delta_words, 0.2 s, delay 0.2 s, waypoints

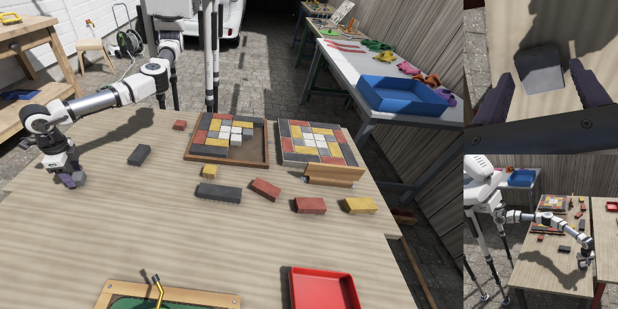R -496 571 483, 0 100 0, -24 0 97, 64. Base. Camera 1405, 4 68 74, 100 -6 0

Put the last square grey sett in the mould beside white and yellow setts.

R up 1 close 54 B499500500
